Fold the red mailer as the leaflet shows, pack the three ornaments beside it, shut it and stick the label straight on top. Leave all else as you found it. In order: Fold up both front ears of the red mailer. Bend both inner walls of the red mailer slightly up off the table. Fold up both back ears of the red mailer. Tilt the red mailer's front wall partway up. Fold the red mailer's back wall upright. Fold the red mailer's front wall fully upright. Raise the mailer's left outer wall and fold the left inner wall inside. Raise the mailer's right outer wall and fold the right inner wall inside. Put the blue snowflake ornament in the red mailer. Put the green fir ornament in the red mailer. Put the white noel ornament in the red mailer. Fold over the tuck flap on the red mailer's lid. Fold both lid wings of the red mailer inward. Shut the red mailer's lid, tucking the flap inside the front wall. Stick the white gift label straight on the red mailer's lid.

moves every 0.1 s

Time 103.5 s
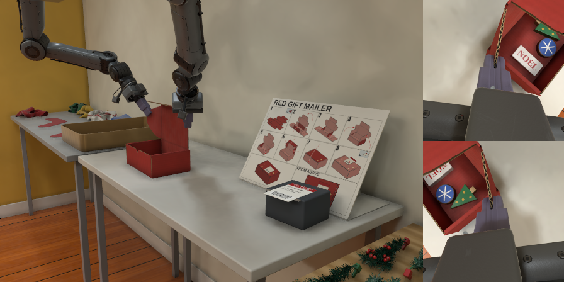C512 R482552567496577564600500506002e486455460 L440552629558577473458499409002e327483639

R492500501500518500500 L497500493500481500500
R491500500500518500500e493508498 L498501492500481500500
R491501501500518500500 L498501492501482500500
R492501502501518500500 L498501492501482500500
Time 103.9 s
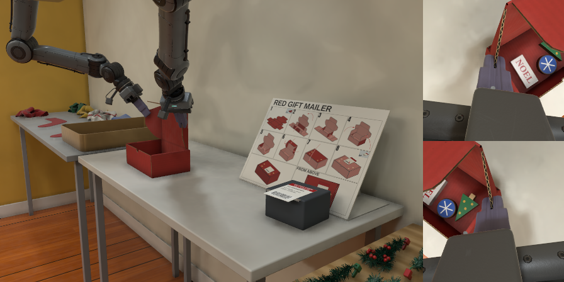C512 R478552567516577562597500475002e482459459 L439552625563577493489500401002e319486628

R492500502501518500500 L498501491501482499500
R492500503501518500500 L499501491501482499500
R492501504501518499500 L499502491501482499500
R492501504502518499500 L500502492501482498500
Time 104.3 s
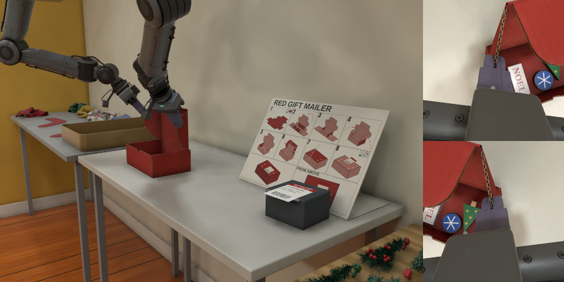C512 R474552569534576556586499449002e477467461 L439552621564576512517501401002e315489614

R491501504502518499500 L500502491501482498500
R491501504503518498500 L500502491501482498500
R491502504503517498500e483524523 L500503491501482497500
R491502504504517497500 L499504491501483496500
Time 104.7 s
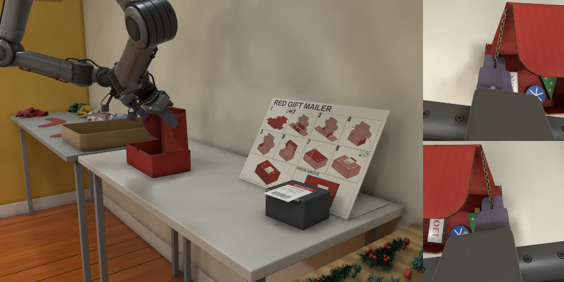C512 R470553570551572547569498428002e469478469 L439553616562572530543501410002e318491600

R492503504506516496500 L499504491502484495500
R490505503507515495500 L497506491503484493500
R490507500509512492500 L495508491505488490500
R489509498510508489500e462519510 L493510493507492488500
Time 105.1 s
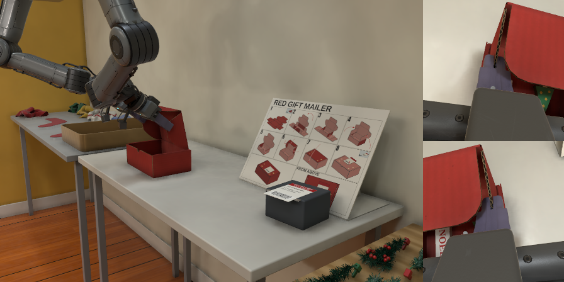C512 R466556571567561542553501415002e456489480 L437555612564561547560498420002e321492587

R490511496510504488500e458516500 L491512494509496487500
R491512494510501486500e458513497 L491513494510499487500
R491513493511500485500e458511500 L491514494510500486500
R492513494511500486500e457509506 L492514495510499486500
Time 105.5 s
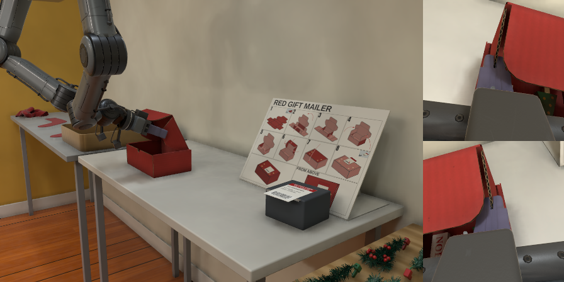C512 R462561568579538549552503414002e438495480 L433561609574537555561496421002e321492584

R494511495509500488500e461507510 L494512496509499489500
R496510496507500490500e468505512 L497510498507499491500
R497507498505500493500e476504511 L498507499505499494500
R498504499504500496500e484502508 L499504499503499496500
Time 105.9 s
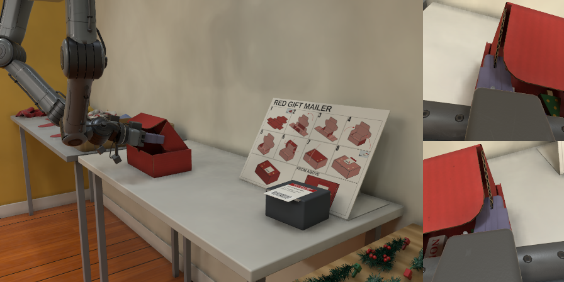C512 R460565567583522552552504415002e424497485 L431565608578522558561496421002e327493581

R498502499 L499502500
R499501500
hold
hold
L500500501500499500513
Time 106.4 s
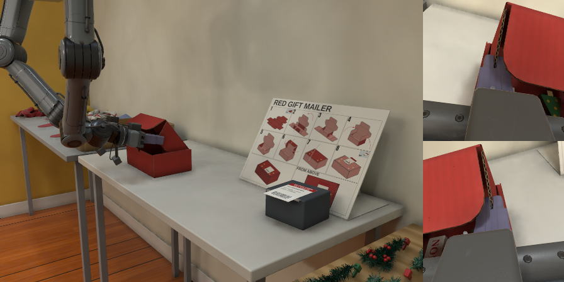C512 R460565567583521552552504415002e422497486 L431565608578521559561495421002e328493580

hold
hold
hold
L498500498500501501500
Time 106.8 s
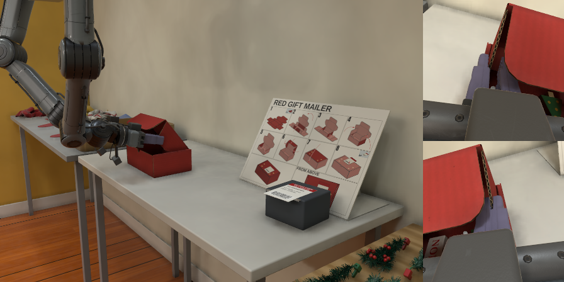C512 R460565567583521552552504415002e422497486 L431565608578521559561495421015e329493580

L486497494500504502500
L475495491500507502497
L477496497500511503500
L487498504500515504495
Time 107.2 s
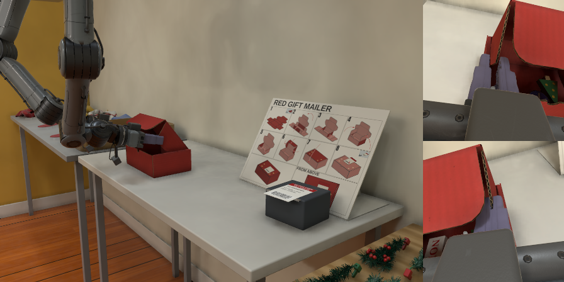C512 R460565567583521552552504415002e422497486 L423564606584525548550498414009e317491586

L492498508500517504500
R500500500 L492496509500516504500
L494486509500514504500
L497474508500512503497
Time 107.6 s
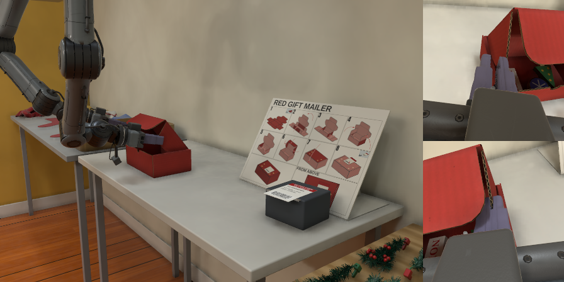C512 R460565567583521552552504415002e422497486 L420561609591530530532500405009e307486605

L501464506500507502500
L506458503500503500495
L516461498499504500500
L525470496499506501500
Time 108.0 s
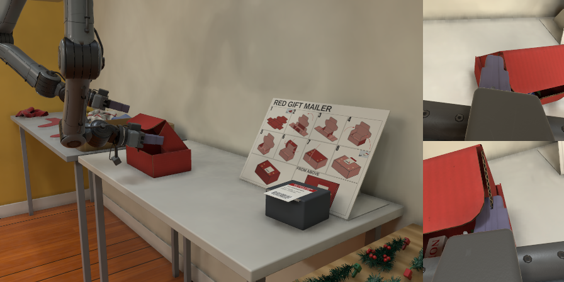C512 R460565567583521552552504415002e422497486 L423544610592532522523500403000e300479616

L536483492500509502500
L543495486500511503500
L546500484500512503500e533516513
L544503482499512503500
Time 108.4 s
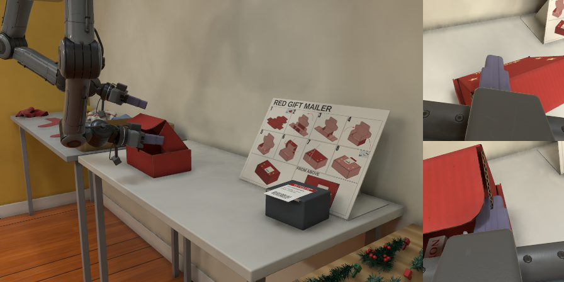C512 R460565567583521552552504415002e422497486 L443540604593536505505501400000e310484621

L535508475499508502500
L524513469500504501500
L510513476500502501500
R500500500500500500513 L500510491
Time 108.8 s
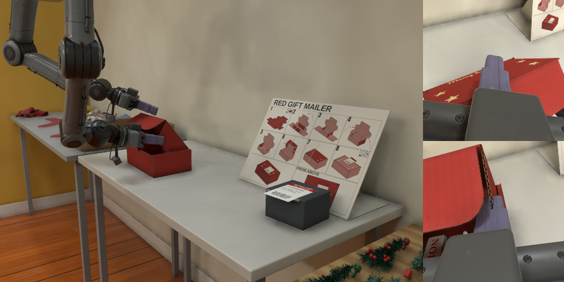C512 R460565566583521552552504415002e422497486 L452545594593538500499500400000e321490617

L496506499
hold
R500500499501500500500
hold
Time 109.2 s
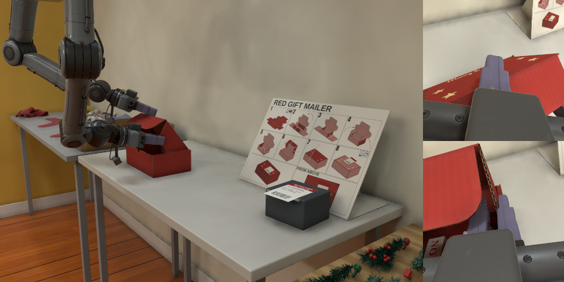C512 R460565566583521552552504415015e422497486 L451546594593538499499500400000e321490617

hold
R497500498500500500497
R485498488499496500500e492497481 L499501500
R472496477499492500493e488493463 L498502499
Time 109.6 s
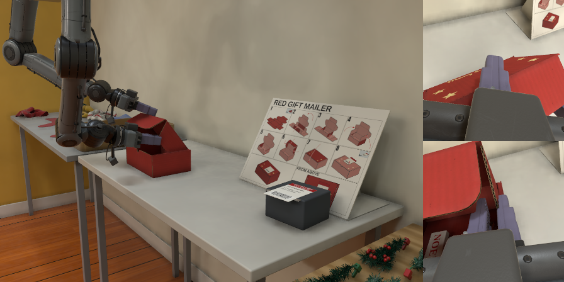C512 R456565563581521555556504417011e420497483 L451546594593537499499500400000e321490617

R472497474498488500500e495490457 L497504497
R478499481497484500495e508488460 L497504497
R484497488497482500500 L499503498
R485494495497482500500 L498503498
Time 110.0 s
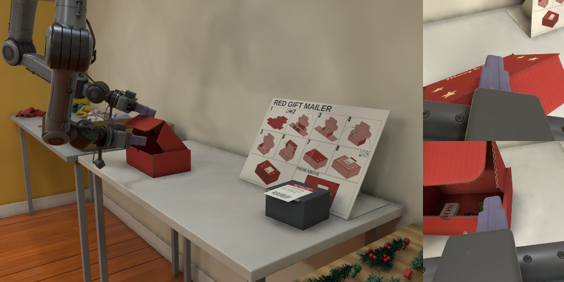C512 R446563555565525572574500432000e423492465 L450547593593538500499500400000e320490616

R488488507497482501500 L498503498
R490482518497482502500 L498503498
R490479527497483502500 L498503498
R487480533497484502500 L498504498
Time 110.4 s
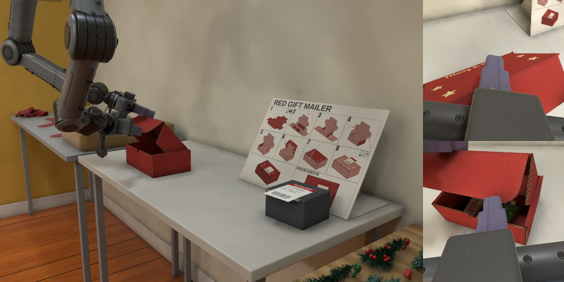C512 R441556564544530585589500454000e438487458 L449548593593537499499500400000e320490616

R483489539498489501500 L498504499
R481499540 L498503499
R485503527500499501500e494511519
hold
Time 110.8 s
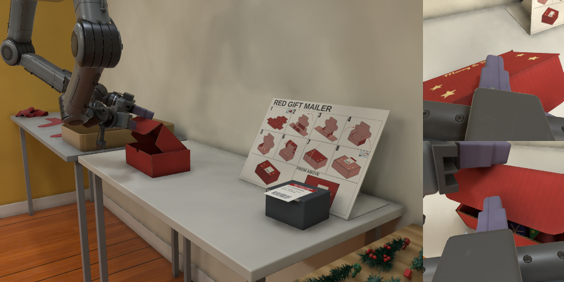C512 R434555578538531587592500460000e439490465 L448549592593538499499500400000e320490616

L501501499
hold
hold
R504508502 L499503499
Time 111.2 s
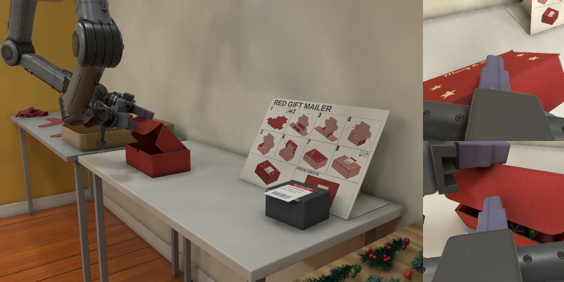C512 R435555578538531587592500460000e439490465 L448549592593537499499500400000e320490616

R507515505 L499504499500501500500
R507516505502500499500 L498505498
R506514504504500498500 L498505498
R505513504504500498500 L497506498
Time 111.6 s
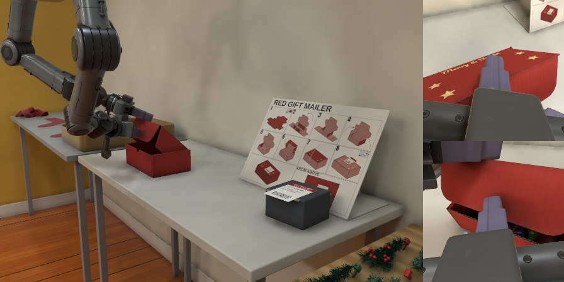C512 R438562579538527588592500460000e437492469 L447551591593537499498500400000e320490615

R505511504504500498500 L497506498
R506510504504500498500 L496506498
R505511503504500498500 L496507497
R504510502 L495508497
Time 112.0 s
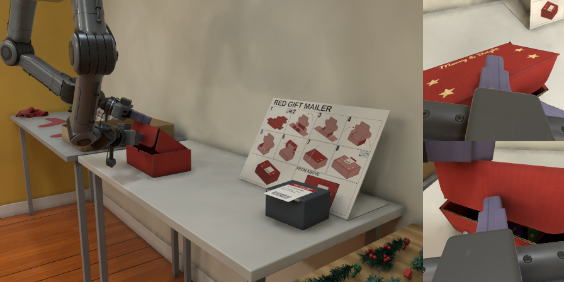C512 R440567581539521590592500460000e433494475 L446553590593537499498500400000e319490614

R503509502 L495508497
R501509501 L495509497
R498508499 L495510496
R496505497 L495512496
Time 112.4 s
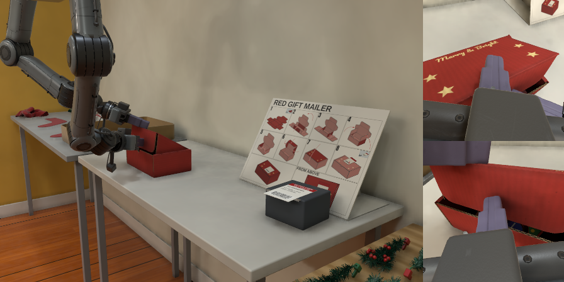C512 R439570581539521590592500460000e431495477 L444557589593537499499500400000e319491613

R495501495 L495512496
R494498482499500501500 L495511497
R493496467498500501500 L496510497
R495495459496500499500e508489471 L497512497500500502500
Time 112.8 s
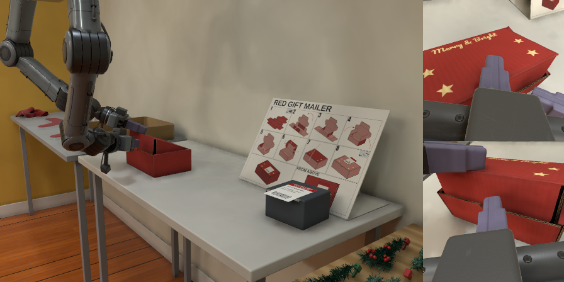C512 R437569571539523589592500460000e431494471 L442562588593538499499500400000e320491611

R498495461495500497510e510488473 L497514498500500504500
R505495462493500494507e512487474 L498515498500500505500
R508495462491499491508 L497515498500500505500
R510495463490499490500 L498515498500500505500
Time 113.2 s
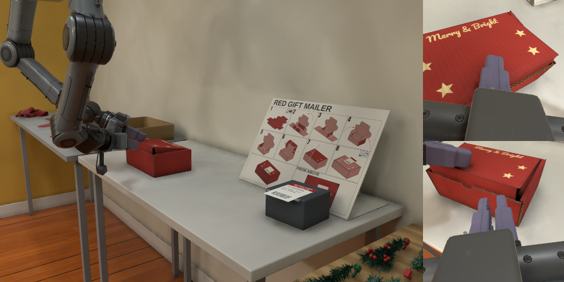C512 R439567554541530586591485462010e436488459 L441568587590544499498500400000e322492610

R511495465490499489500 L499515500500500505500
R512495465490499489500 L499514500
R512495464491499490506 L499512499
R511495463491499490500 L497514499
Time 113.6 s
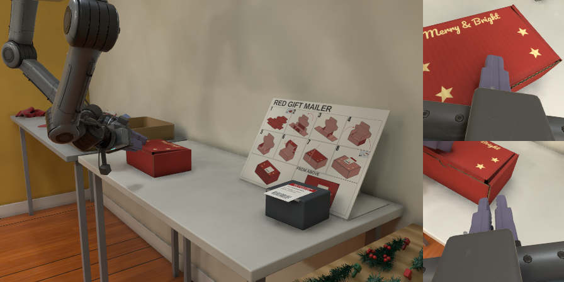C512 R445565538545535582588465467010e441481449 L442571587590544499499500400000e324493608

R509495466491499490500 L494516499
R505497480494500494500e507493492
R501499493
R499500500
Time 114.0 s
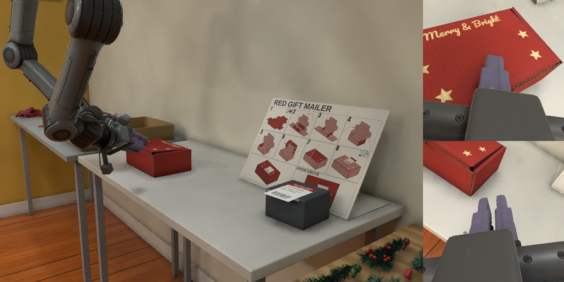C512 R447563531547537580585456470010e444477445 L443571587590543499499500400000e325493608

hold
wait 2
R497500499
R497500498
R497500498 L491516498
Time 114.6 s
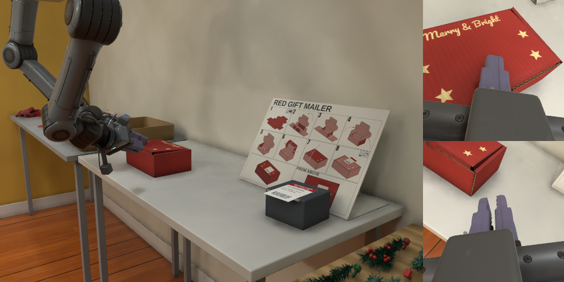C512 R447564531547537580585457470010e443477445 L443571587591542499499500400000e325493608

hold
hold
L495509499
L498501500
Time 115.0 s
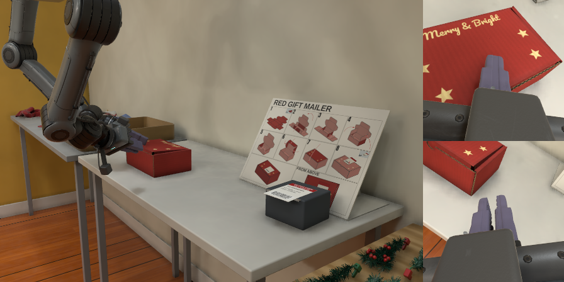C512 R447564531547537580585457470010e443477445 L442571587590544499499500400000e324493608

L500491500
L501482500
L501485500
Le500498504
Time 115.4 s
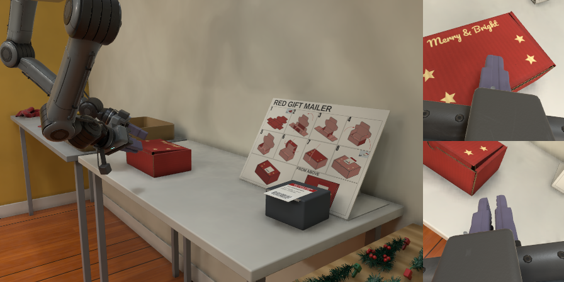C512 R446563531547537580585457470010e444477445 L442566587588547499499500400000e322492610

hold
hold
R492501517503499503500 L496501507496496505500
R484502534505498506503 L492501514493493510500
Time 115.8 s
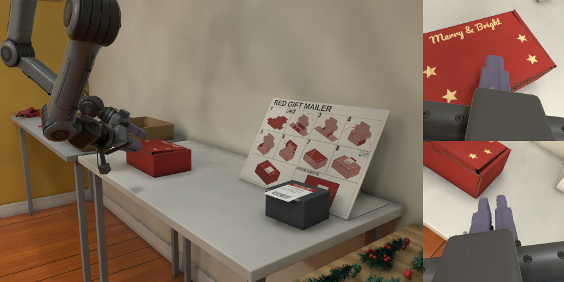C512 R444564535545537581587460470010e443478446 L441566589586551500503496400000e321492611

R480503542506498508503 L490502518491492512500
R481503540507498508503 L490502517491492512500
R482502538507498508503e494515521 L490502515491492512500
R481502539506498508497e494514522 L490502516491492512500
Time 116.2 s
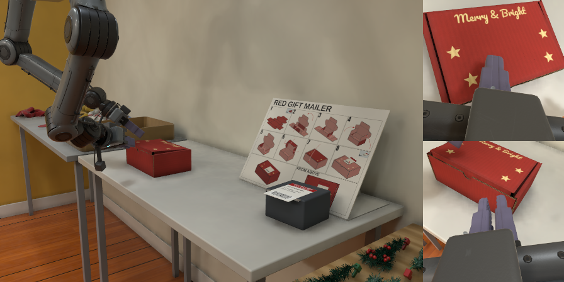C512 R436565553539533586591474469010e440485455 L437567596575566502517484403000e318490613

R481502540506498508500e492514522 L491501516491492512500
R481502539507498508496e490514523 L490501516490492512500
R481502539507498508500 L490501515490492512500
R481502539506498507495 L491501515491492512500
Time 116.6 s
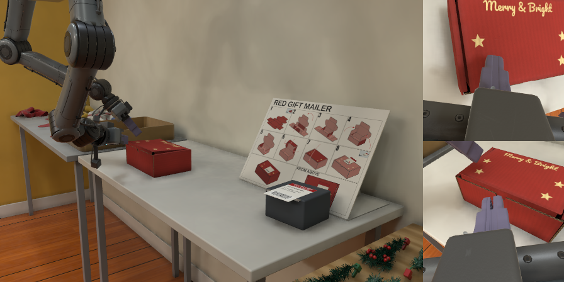C512 R427566571533529590595488470000e435491465 L432567603561579500532475409000e316489616

R482502539506498507500 L491501515491492512500
R483503539506498507500 L490501515491492512500
R486507539504498505500 L490502515491493512500
R490510538502499503500 L490502514491493511500e509503503
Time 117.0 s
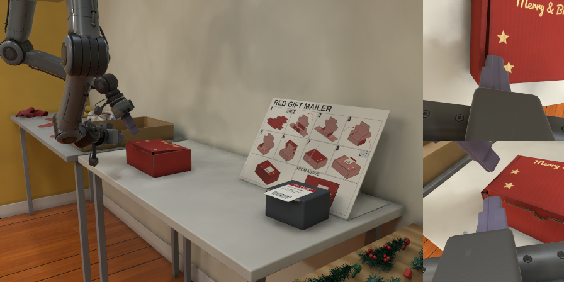C512 R420568588528524593596499472000e428496477 L428568610546588495548470417000e318489618

R495510533 L492505510492493510500
R497509526 L495509506494495508500
R498507516 L499511500
R499505510 L501510499
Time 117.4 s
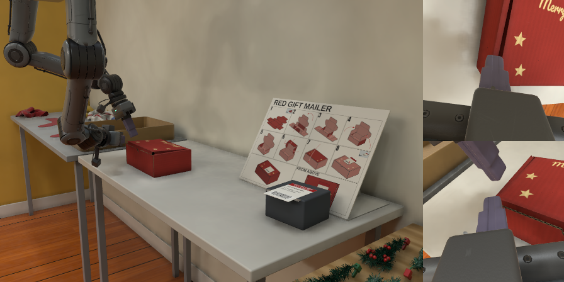C512 R419571598528524593596500472000e423498489 L426571612539592491555469423000e322491617

R499503505 L501507498
hold
R500500500
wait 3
R501500500
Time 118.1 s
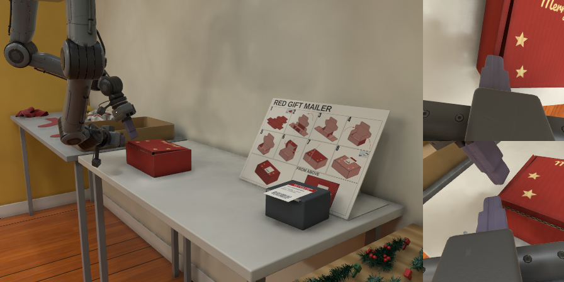C512 R419572599528524593596500472000e422498490 L426573612539592491555469422000e322491617

R502500501
hold
hold
hold
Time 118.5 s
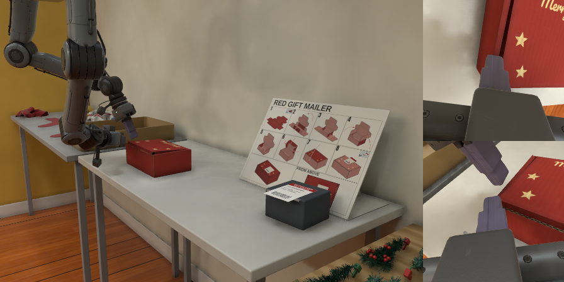C512 R419572599528524593596500472000e422498490 L426573612539592491555469422000e322491617

R501500502 L500505499
R502500503 L500510499
R504500503 L499511499
R505501503 L498510498
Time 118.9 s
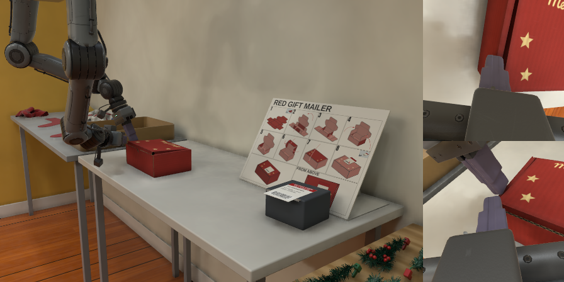C512 R420572600528524593596500472000e423498491 L426576612539592491555469422000e323491617

R505501504e506500505 L498506499
R505500504e506500505 L497506499500500501500
R505500503
R504499502
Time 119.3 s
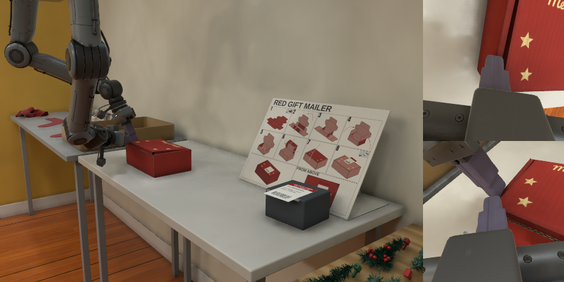C512 R422572602527524593596500472000e424498493 L426576612539591491555468423000e323491616

R504498502
R504497502
R503496502
R503494501
